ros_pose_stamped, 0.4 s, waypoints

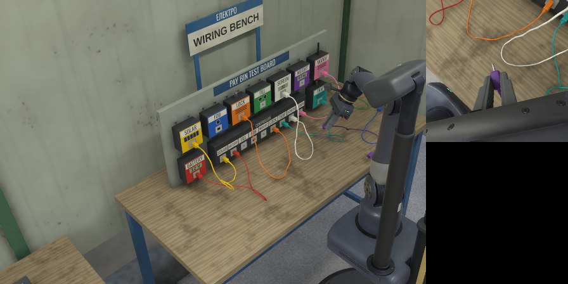R 387 -81 175, 28 41 -87, 83 -55 1, 14. Base. Camera -602 1150 1242, 67 -46 -58, -62 -78 -8
pose: {position: {x: 0.3871, y: -0.0815, z: 0.1752}, orientation: {x: -0.851, y: -0.458, z: -0.229, w: 0.116}}
gripper: {position: 0.0137}
base: {forward: 0.0000, left: 0.0000, turn_left: 0.000}

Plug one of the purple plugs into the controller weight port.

pose: {position: {x: 0.4290, y: -0.0340, z: 0.1925}, orientation: {x: -0.932, y: -0.252, z: -0.254, w: 0.063}}
gripper: {position: 0.0000}
base: {forward: 0.0001, left: 0.0000, turn_left: 0.000}
